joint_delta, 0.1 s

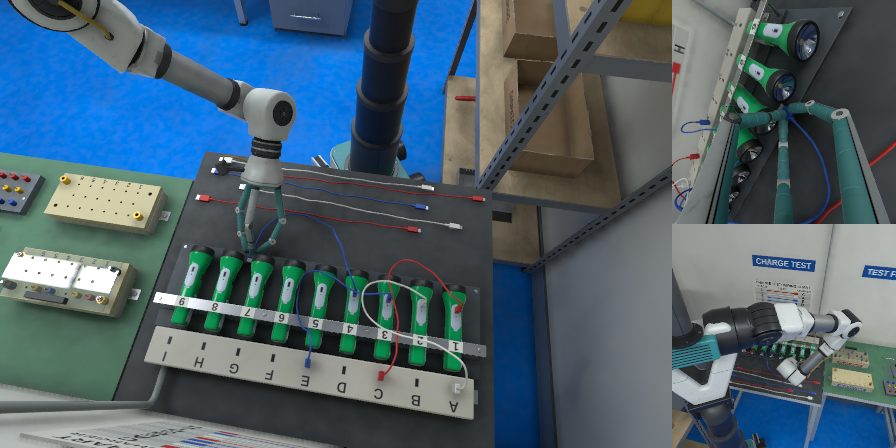R joints 30 74 -113 114 -28 -75 -33, 327 -475 825, 61 -45 -65, -52 40 -76, 6, tips 0 -2 198, 15 4 199, -10 4 200. Torso joints 519. Base. Camera 668 -429 1594, -39 17 -91, 40 92 0

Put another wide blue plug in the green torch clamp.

R498489503489506490506497t500501500i501500500m500501500 B500500500
